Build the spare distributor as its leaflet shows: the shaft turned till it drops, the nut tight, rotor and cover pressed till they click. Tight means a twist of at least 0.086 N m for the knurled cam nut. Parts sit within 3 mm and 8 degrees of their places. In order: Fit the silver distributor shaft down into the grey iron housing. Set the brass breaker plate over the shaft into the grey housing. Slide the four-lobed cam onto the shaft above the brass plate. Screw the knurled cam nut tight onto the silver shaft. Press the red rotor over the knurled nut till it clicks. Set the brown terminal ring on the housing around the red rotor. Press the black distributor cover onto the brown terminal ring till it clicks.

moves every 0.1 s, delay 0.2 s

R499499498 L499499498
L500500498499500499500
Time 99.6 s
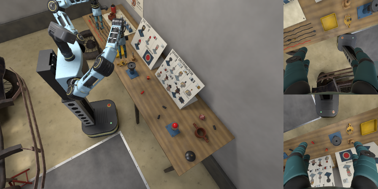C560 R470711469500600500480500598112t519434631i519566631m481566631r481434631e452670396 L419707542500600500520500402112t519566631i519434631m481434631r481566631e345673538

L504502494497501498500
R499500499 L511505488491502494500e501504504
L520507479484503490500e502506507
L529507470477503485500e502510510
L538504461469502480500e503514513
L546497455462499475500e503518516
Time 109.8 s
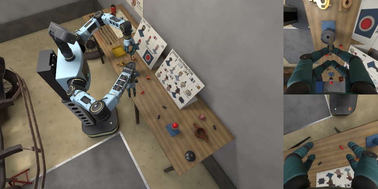C560 R487747404500600500480500598084t519450631i519550631m481550631r481450631e451689336 L485736486514597479587499549005t519510630i519489630m481494628r481506628e421701547

hold
hold
hold
L499499500
R499500500
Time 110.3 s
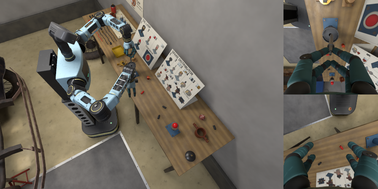C560 R487747404500600500480500598084t519450631i519550631m481550631r481450631e451689336 L484739483513597478587499549005t519510630i519489630m481494628r481506628e422701546

R499500501 L499500501
R499500502 L499500502
hold
hold
hold
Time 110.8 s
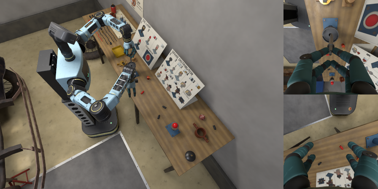C560 R487747404500600500480500598084t519450631i519550631m481550631r481450631e451689337 L484740483513597478587499549005t519510630i519489630m481494628r481506628e422701546

hold
L501504495499499501500
L504509491498499503500
L504515490
L503518493499500502500
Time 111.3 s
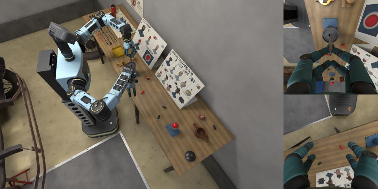C560 R487747405500600500480500598084t519450631i519550631m481550631r481450631e451689337 L485740483513597478587499549005t519510630i519489630m481494628r481506628e422702546

L501519497
L499519499
L498524500
L498529500
L499534500
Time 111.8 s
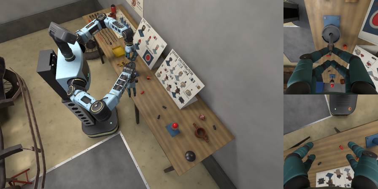C560 R487747405500600500480500598084t519450631i519550631m481550631r481450631e451689337 L486747480510597476587503550005t519510630i519489630m481494628r481506628e424705545

L499534500e500512501
L498530500e500510501
L498523501i500512495e499506501
L498516500
L499512500
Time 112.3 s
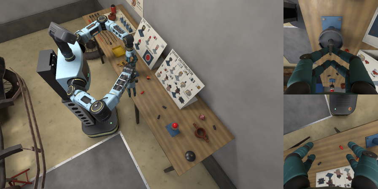C560 R487747405500600500480500598084t519450631i519550631m481550631r481450631e451689337 L486761480510597476587503550005t519510630i519489630m481494628r481506628e424710545

L499507500
hold
hold
hold
Lt500497499i500506498m500503499r500497499
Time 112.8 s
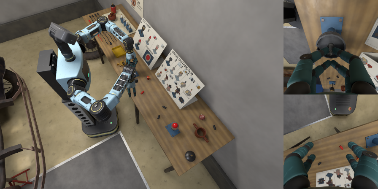C560 R487747405500600500480500598084t519450631i519550631m481550631r481450631e451690337 L486767480511597476587503550005t519510630i519489630m481494628r481506628e424712545

Lt501500500i500499500m500501500r500501500
Lt500502500i500498500m500498500r500502500
Lt500504500i500496500m500496500r500504500
Lt500511500i500490500m500488501r500511501
Lt500513500i500487500m500485501r500514501
Lt500509501i500490501m500487502r500513502
Li500495500m500491501
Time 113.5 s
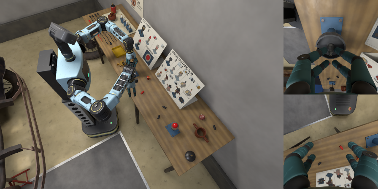C560 R487747405500600500480500598084t519450631i519550631m481550631r481450631e451690337 L486767480511597476587503550020t519518630i519482631m481487629r481514629e424712545

hold
hold
L499495500r500502500
L499488500
L497477502r500501500
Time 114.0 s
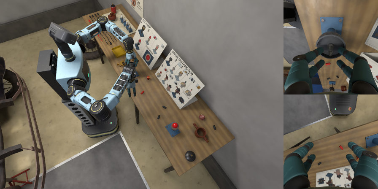C560 R487747405500600500480500598084t519450631i519550631m481550631r481450631e451690337 L486767480511597476587503550033t519525631i519475631m481476631r481524631e424712546

L492467504
L481469511501500501500
L466483522502499501500
L452499531503499501500
L444509537504499501500e450504530
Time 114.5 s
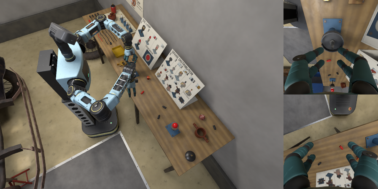C560 R487747404500600500480500598084t519450631i519550631m481550631r481450631e451690337 L483756482511597477587502550033t519525631i519475631m481475631r481525631e422709547

L442516537504500502500e445505528
L444525536504500502500e444508523
L450534532504500502500e448512517
L457540527504500502500e453512512
L467541520
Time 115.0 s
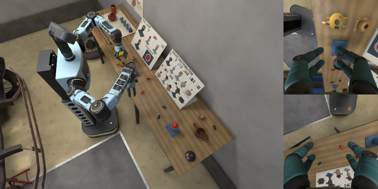C560 R487747405500600500480500598084t519450631i519550631m481550631r481450631e451689337 L462761496511598481586500551033t519525631i519475631m481475631r481525631e401710559

L478538511
L488532504501500501500
L495525500
L499516498
R499500499 L500508498
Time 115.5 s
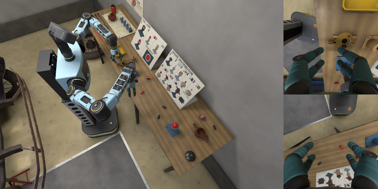C560 R487747405500600500480500598084t519450631i519550631m481550631r481450631e451689337 L449778504509598485586500551033t519525631i519475631m481475631r481525631e387715562

hold
hold
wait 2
L499506499
L500513498500501500500
L500519497
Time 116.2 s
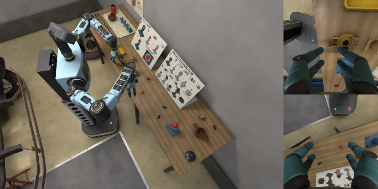C560 R487747405500600500480500598084t519450631i519550631m481550631r481450631e451689337 L449782504509598485586500551033t519525631i519475631m481475631r481525631e387716562

L501521497500501500500
L500520496500501500500
L500516497
L500510498
hold
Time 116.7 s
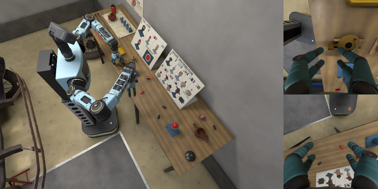C560 R487747405500600500480500598084t519450631i519550631m481550631r481450631e451689337 L450789503509599485587500550033t519525631i519475631m481475631r481525631e390718562

hold
hold
Lt500494499i500504500m500504500r500495500
hold
Lt500495500i500504500m500504500r500495500
Lt500496500i500504500m500504500r500495500
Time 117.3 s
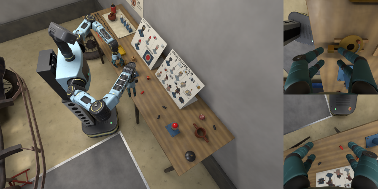C560 R487747405500600500480500598084t519450631i519550631m481550631r481450631e451689337 L450792503508599485587500550032t519523631i519476631m481476631r481524631e391719561

Lt500496500i500504500m500504500r500495500
Lt500495500i500504500m500504500r500495500
Lt500496500i500504500m500504500r500495500
Lt500496500i500504500m500504500r500495500
Lt500495500i500504500m500504500r500495500
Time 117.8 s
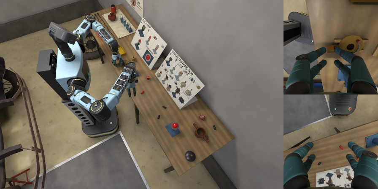C560 R487747405500600500480500598084t519450631i519550631m481550631r481450631e451689337 L450792503509599485587500550018t519516631i519482631m481482631r481516631e391719561

Lt500501500i500499500m500504500r500495500
Lm500504500r500495500
Lm500504500r500495500
Lm500504500r500495500
Lm500504500
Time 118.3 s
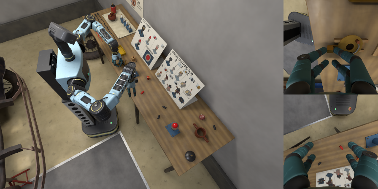C560 R487747405500600500480500598084t519450631i519550631m481550631r481450631e451689337 L450792503509599485587500550015t519514631i519483631m481488631r481509631e391719561

Lm500504500
Lm500504500
Lt500499500i500501500m500501500
Lt500489496i500517494m500516492r500483491
Lt500495500i500505500m500504500r500498500
Lt500496498i500507497m500508496r500491496
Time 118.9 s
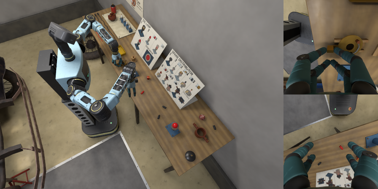C560 R487747405500600500480500598084t519450631i519550631m481550631r481450631e451689337 L450792503508599485587500550015t519514631i519483631m481492631r481506631e391719561

Lt500485493i500523489m500524486r500476486
Lt500476485i500537476m500536472r500464471
Lt500474484i500539473m500538469r500462467
Lr500462468
L499497499
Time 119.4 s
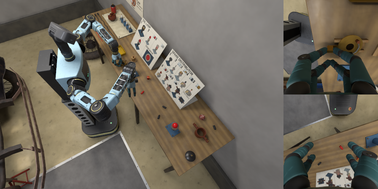C560 R487747405500600500480500598084t519450631i519550631m481550631r481450631e451689337 L450792503508599485587500550009t519511630i519486630m481494631r481504631e391719561

L499490499t500476486
L499481499
L501468497
L504456494
L510447487
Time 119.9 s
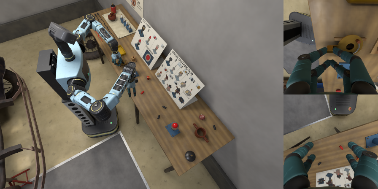C560 R487747405500600500480500598084t519450631i519550631m481550631r481450631e451689337 L450788502509598485587500550009t519511630i519486630m481494631r481504631e391718562

Re501500501 L515441481e526482495
L519438476e534479491
L521436473e538477488
L524441469e543478483
L528449464e548478477
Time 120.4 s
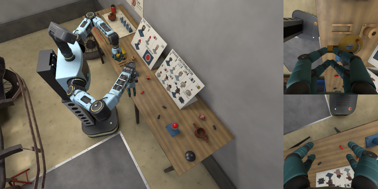C560 R487747405500600500480500598084t519450631i519550631m481550631r481450631e451689337 L456765496509599485587500550009t519511630i519486630m481494631r481504631e397712560

L534467458e553483470
L537485454e553488465
L532502459e544495467
L524512468500499499500
L513517482
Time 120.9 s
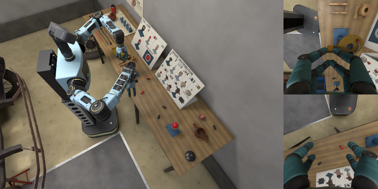C560 R487747405500600500480500598084t519450631i519550631m481550631r481450631e451689337 L469749479507599485587501550009t519511630i519486630m481494631r481504631e417704550

L504518492
L500513499
hold
hold
hold
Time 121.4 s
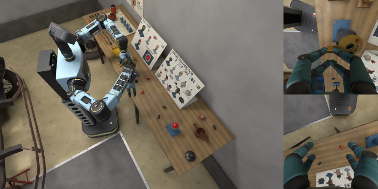C560 R487747404500600500480500598084t519450631i519550631m481550631r481450631e451689337 L474755473508599485586500550009t519511630i519486630m481494631r481504631e426705543

hold
L499504501498502501500i500539472
L499509502496503502500
L500512502494502505500
L500511502494501507500
L501508501495500507500
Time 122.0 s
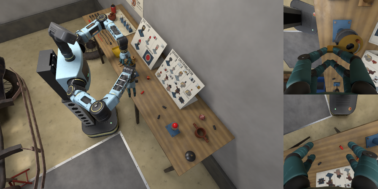C560 R487747404500600500480500598084t519450631i519550631m481550631r481450631e451689337 L474756473508598484587501549009t519511630i519486630m481494631r481504631e425706544

L501507501496500507500
L500506500
L499506500
L500504501
L502502502
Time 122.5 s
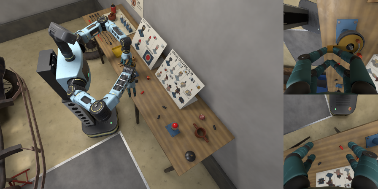C560 R487747405500600500480500598084t519450631i519550631m481550631r481450631e451689337 L475761474497597476587514548009t519511630i519486630m481494631r481504631e426710544

L502501502
L502501502
L500503501502500496500
L498506500504500493500
L497508499506500490500
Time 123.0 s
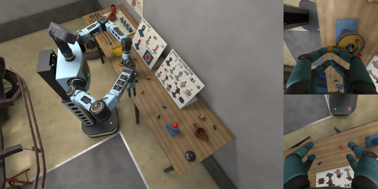C560 R487747405500600500480500598084t519450631i519550631m481550631r481450631e451689337 L476762474497597476587515547009t519511629i519486630m481494631r481504631e426711544

L497508499506500490500
L497506499e498496502
L498504500
L498504500
L498504500
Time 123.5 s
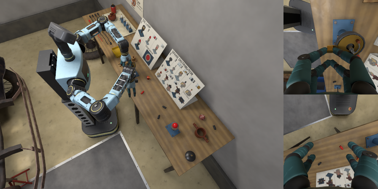C560 R487747404500600500480500598084t519450631i519550631m481550631r481450631e451689337 L475765473508598482588502548009t519511629i519486630m481494631r481504631e425710545

L498504500
L498503500
hold
Lt499477487i501539471
hold
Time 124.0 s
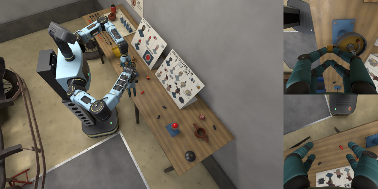C560 R487747405500600500480500598084t519450631i519550631m481550631r481450631e451689337 L475767473508598483588501548009t519511629i519486630m481494631r481504631e425710545

hold
Lt500488495i501523489m500522488r500478487
Lt501500500i500499500m500499500r500499500
Lt501502500i500498500m500498500r500502500
Lt500504500i500496500m500496500r500504500
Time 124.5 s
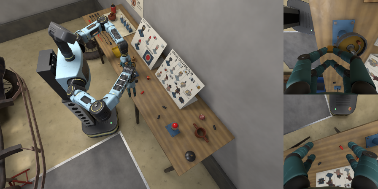C560 R487747405500600500480500598084t519450631i519550631m481550631r481450631e451689337 L474767474508598483588501548009t518511630i519486630m481494631r481504631e425710545

Lt500511500i500490500m500486499r500515499
L499500500t500515501i500488500m500485500r500517500
Lt500516501i500493500
Lt500510501i500500501r500508500
Lt500498501i500503500
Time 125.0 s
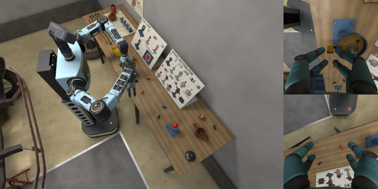C560 R487747405500600500480500598084t519450631i519550631m481550631r481450631e451689337 L474767473508598483588501548023t519517629i519478631m481485631r481513631e425710545

Li500502500
Lt500495500
hold
L499495500
L499486500
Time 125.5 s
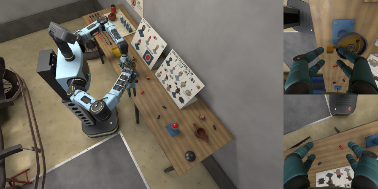C560 R487747404500600500480500598084t519450631i519550631m481550631r481450631e451689337 L475767473508598483588501548033t519525631i519476631m481476631r481524631e425710545

L497475504
L494466510500498500500
L488471523499495500500
L480486539499491499500
L473502554499487499500
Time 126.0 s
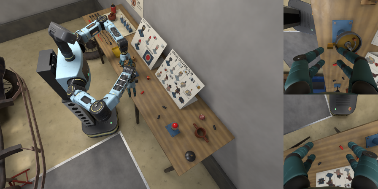C560 R487747404500600500480500598084t519450631i519550631m481550631r481450631e451689337 L474760475509598483587501549033t519524631i519476631m481476631r481524631e424708546

L468511563499485499500
L467514567499484499500
L466514567499484500500
L466514566499484500500
L466514566499484500500
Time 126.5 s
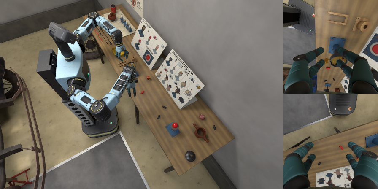C560 R487747405500600500480500598084t519450631i519550631m481550631r481450631e451689337 L464759496514597483577500563033t519524631i519476631m481476631r481524631e401710559

L466515566500484499500
L466515566500484499500e431505493
Re501502501 L466515566500484499500e437506488
L467514566500484499500e444507484
L467514566500484499500
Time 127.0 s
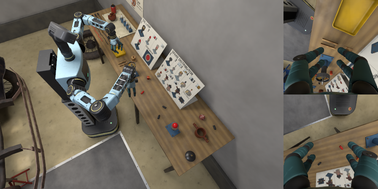C560 R487747405500600500480500598084t519450631i519550631m481550631r481450631e451689337 L450766525520597485560500580033t519524631i519476631m481476631r481524631e368713562

L467515566500484499500
L466514566500484499500
L466514566500484499500
L467514565501484499500e479502487
L468514563501485499500e484503490
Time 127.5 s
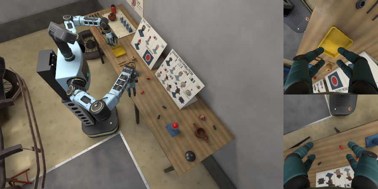C560 R487747405500600500480500598084t519450631i519550631m481550631r481450631e451689337 L436772554525596488540501592033t519524631i519476631m481476631r481524631e346715555

L473516554501487499500e492505494
L481520540501490499500
L491522524
L498522510501497500500
L500517502
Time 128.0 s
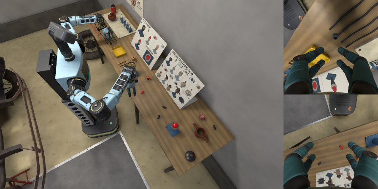C560 R487747405500600500480500598084t519450631i519550631m481550631r481450631e451689337 L424779579529596493521501598033t519524631i519476631m481476631r481524631e340716551

L500509500
hold
hold
hold
hold
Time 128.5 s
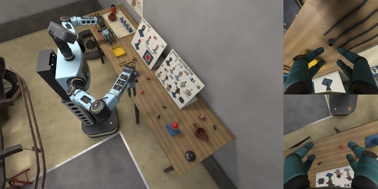C560 R487747405500600500480500598084t519450631i519550631m481550631r481450631e451689337 L424785582529596494518500598033t519524631i519476631m481476631r481524631e341716552

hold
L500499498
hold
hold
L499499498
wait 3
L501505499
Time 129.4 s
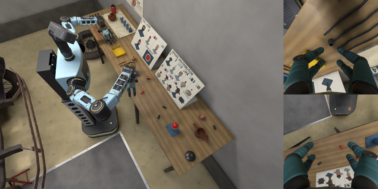C560 R487747405500600500480500598084t519450631i519550631m481550631r481450631e451689337 L424785582529596495518500598033t519524631i519476631m481476631r481524631e341716552

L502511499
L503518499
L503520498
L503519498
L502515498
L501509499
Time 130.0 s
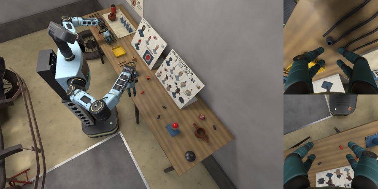C560 R487747405500600500480500598084t519450631i519550631m481550631r481450631e451689337 L425790582529596494518500598033t519524631i519476631m481476631r481524631e343716553

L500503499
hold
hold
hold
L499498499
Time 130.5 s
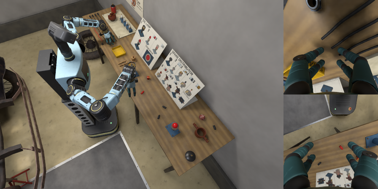C560 R487747405500600500480500598084t519450631i519550631m481550631r481450631e451689337 L426795582529596494518500598033t519524631i519476631m481476631r481524631e345716554

L498493499
L497485499
L494475500
L492467500e487502492
L492463500
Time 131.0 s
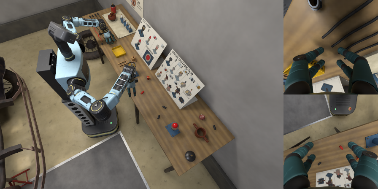C560 R487747405500600500480500598084t519450631i519550631m481550631r481450631e451689337 L426792582529596495518500598033t519524631i519476631m481476631r481524631e344716553

L493463500
L494470500500500500500
L495478500
L497487500
hold
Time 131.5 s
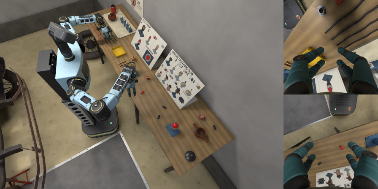C560 R487747405500600500480500598084t519450631i519550631m481550631r481450631e451689337 L423778582529596495518500598033t519524631i519476631m481476631r481524631e339716550

L499498499
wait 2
L492500498501498500500
L484501498501496500500
L472502496500493500500
L463503495500491500500e474501477
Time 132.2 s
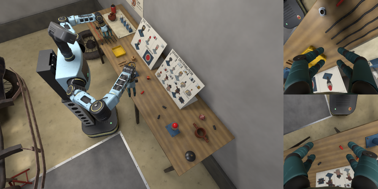C560 R487747405500600500480500598084t519450631i519550631m481550631r481450631e451689337 L422776582529596495517500598033t519524631i519476631m481476631r481524631e338715550

L456505494500490500500e470501471
L455507495500490500500e471502469
L465513496499492500500
L479518497499495500500
L492520498
